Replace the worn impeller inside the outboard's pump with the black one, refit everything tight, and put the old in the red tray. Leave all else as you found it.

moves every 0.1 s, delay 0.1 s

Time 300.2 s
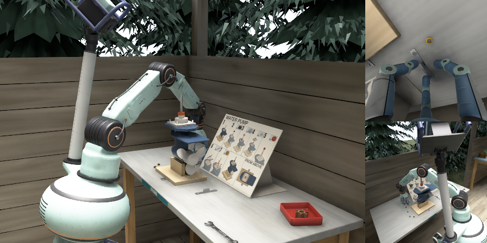C512 R514648718503600494556504583037t500473646i523513647m477513646e473536662

R500508500
hold
hold
Rt500504500i496498500m503498500
hold
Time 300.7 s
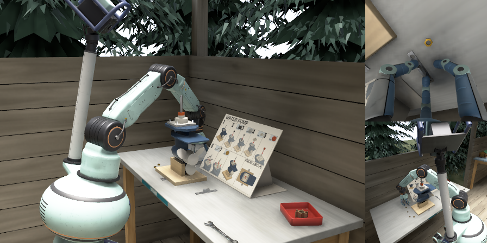C512 R514650718503600494556503583037t500473646i523513647m477513646e474537662

Rt500504500i496497500m503498500
Rt500499500i496497500m499501500
Rt500499500i496497500
Ri495498500
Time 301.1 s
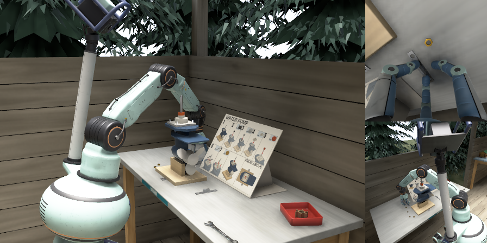C512 R514650718503600494556503583031t500475647i518510647m478513646e474537662

Ri495498500
Ri495498500
Ri495497500
Ri495497500
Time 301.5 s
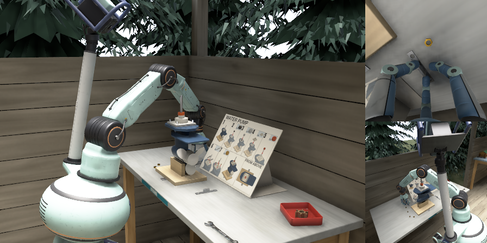C512 R514650718503600494556503583028t500475646i512507647m477513646e474537662

Ri495497499
Ri495497499
Ri495497500
Ri500499500
